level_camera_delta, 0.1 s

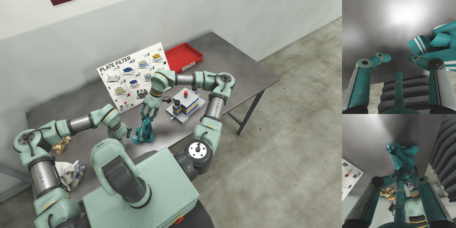R -165 773 525, -40 88 -26, -14 -33 -93, 2, tips 0 -6 147, 10 5 147, -6 7 146. L -295 838 421, 0 100 0, 67 0 74, 43, tips 0 30 147, 25 -15 146, -26 -15 146. Base. Camera 913, -4 82 57, 100 5 0

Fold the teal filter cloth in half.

R500500500500500500544t500533475i462478463m534476465 L509505508500493500486t500491497i489507496m512507496 B500500500
